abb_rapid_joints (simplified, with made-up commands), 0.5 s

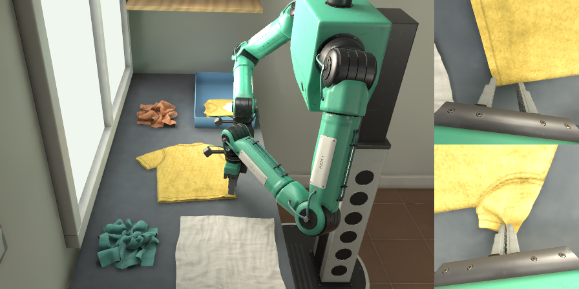R joints 35 38 -90 122 -144 85 -100, 295 -117 794, -1 0 -100, 10 -99 0, 2. L joints 7 24 -49 119 22 -104 41, 338 107 811, -1 1 -100, -25 -97 0, 38. Torso joints 756. Base. Camera 460 1300 1782, -4 -83 -55, -100 3 3
T_ROB_R: MoveAbsJ [35.2,38.3,-89.6,122.3,-144.2,85.3,-99.6], v10, fine, tool0;
T_ROB_R: g_MoveTo 2.4;
T_ROB_L: MoveAbsJ [6.8,24.5,-49.1,119.1,21.7,-104.1,41.0], v10, fine, tool0;
T_ROB_L: g_MoveTo 38.2;
Set_torso [756.5];
Set_base [0.0,0.0,0.0];

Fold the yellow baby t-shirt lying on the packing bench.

T_ROB_R: MoveAbsJ [35.1,38.3,-89.7,122.0,-144.3,85.1,-99.7], v10, fine, tool0;
T_ROB_R: g_MoveTo 3.0;
T_ROB_L: MoveAbsJ [10.5,28.3,-52.8,119.6,26.2,-102.0,27.0], v40, fine, tool0;
Set_base [0.1,0.0,0.0];
